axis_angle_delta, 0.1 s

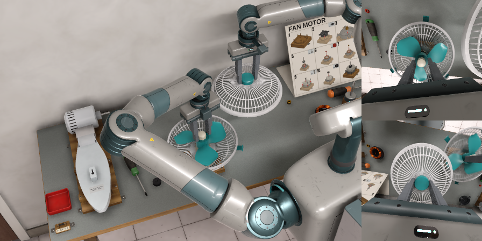R 585 -67 277, -1 0 -100, 20 98 0, 48. L 519 164 180, 0 0 -100, 5 -100 0, 42. Base. Camera -420 647 1502, 60 -26 -76, -48 -87 -8

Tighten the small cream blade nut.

right position: 0.0 0.0 0.0; gripper: 3.8
left position: 0.0 0.1 0.1; rotation: 0.00 0.00 1.00 33.5
base: 0.0 0.0 0.0
